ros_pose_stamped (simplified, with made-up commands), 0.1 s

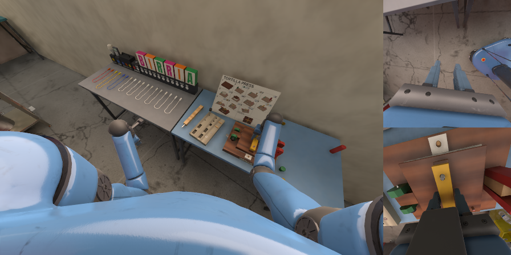R 559 -357 103, 0 0 -100, -36 -93 0, 37. L 382 382 198, 21 11 -97, -58 -79 -22, 34. Base. Camera 99 11 870, 53 8 -84, 16 -99 0
right_pose: {position: {x: 0.5591, y: -0.3566, z: 0.1035}, orientation: {x: 0.983, y: -0.185, z: -0.001, w: 0.002}}
right_gripper: {position: 0.0371}
left_pose: {position: {x: 0.3815, y: 0.3820, z: 0.1981}, orientation: {x: -0.942, y: 0.313, z: -0.084, w: 0.087}}
left_gripper: {position: 0.0342}
base: {forward: 0.0000, left: 0.0000, turn_left: 0.000}

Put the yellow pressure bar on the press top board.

right_pose: {position: {x: 0.5591, y: -0.3566, z: 0.1034}, orientation: {x: 0.983, y: -0.185, z: -0.002, w: 0.002}}
right_gripper: {position: 0.0432}
left_pose: {position: {x: 0.3817, y: 0.3820, z: 0.1980}, orientation: {x: -0.942, y: 0.313, z: -0.084, w: 0.087}}
base: {forward: 0.0000, left: 0.0002, turn_left: 0.000}
